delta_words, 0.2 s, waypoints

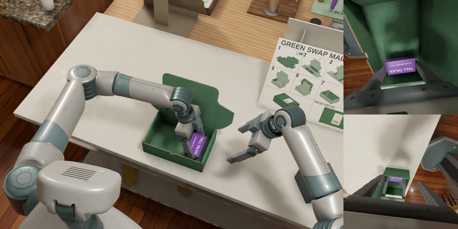R 211 1117 663, -46 87 19, -39 0 -92, 121. L 77 1249 743, 24 97 -10, 38 0 92, 99. Base. Camera 1299, -1 82 58, 100 1 0

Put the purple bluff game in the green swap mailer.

R left 1 tipaway 0 L down 28 near 1 ccw 1 close 5 B500501500
